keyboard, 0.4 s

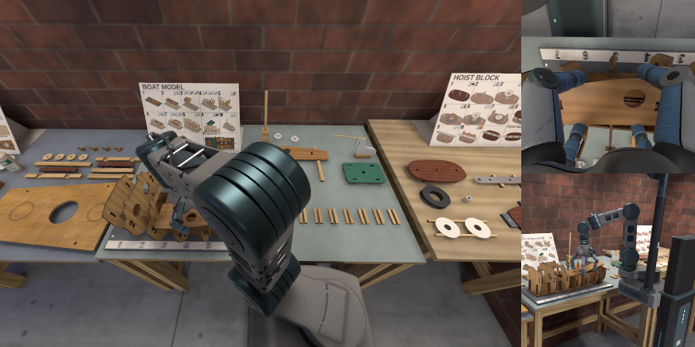R -172 566 295, 12 99 0, -70 8 70, 107, tips 0 -56 157, 68 0 158, 0 71 158, -69 0 158. Base. Head 0 52. Camera 666, 0 78 62, 100 0 0

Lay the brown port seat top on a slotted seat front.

> f26 s5 j5 x15 middle -1 -1 0
